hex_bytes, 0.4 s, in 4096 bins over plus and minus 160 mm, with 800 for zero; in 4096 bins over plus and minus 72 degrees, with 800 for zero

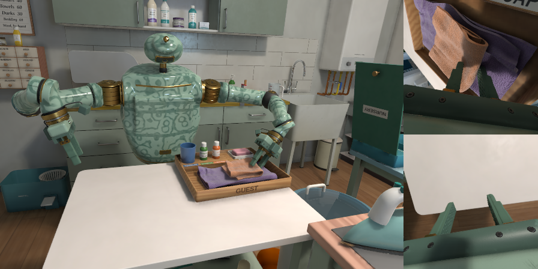R -373 330 718, 28 95 10, 33 0 -94, 60. L 237 446 934, -54 76 -36, 73 64 25, 28. Base. Camera 495, 1 32 95, 100 -4 0

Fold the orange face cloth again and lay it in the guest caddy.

80080080080080080073E7BC83A6917E27FE806A9C800800800
